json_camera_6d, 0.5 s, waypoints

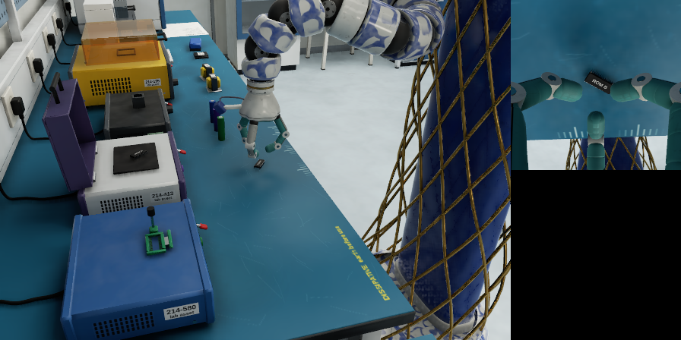R 7 -42 1050, -2 88 48, 33 -45 83, 31, tips 0 -23 133, 21 12 132, -20 12 133. Camera 1328, -1 -87 -50
{"arm": {"position": [0.007, -0.042, 1.050], "rotation": [-0.943, -0.177, 0.281, 0.331, -0.445, 0.832], "gripper": 0.031, "thumb": [0.000, -0.023, 0.133], "index": [0.021, 0.012, 0.132], "middle": [-0.020, 0.012, 0.133]}}

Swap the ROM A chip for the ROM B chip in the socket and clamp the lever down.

{"arm": {"position": [0.006, -0.008, 1.064], "rotation": [-0.931, -0.175, 0.320, 0.364, -0.471, 0.803], "gripper": 0.031, "thumb": [0.000, -0.023, 0.133], "index": [0.020, 0.011, 0.133], "middle": [-0.020, 0.012, 0.133]}}
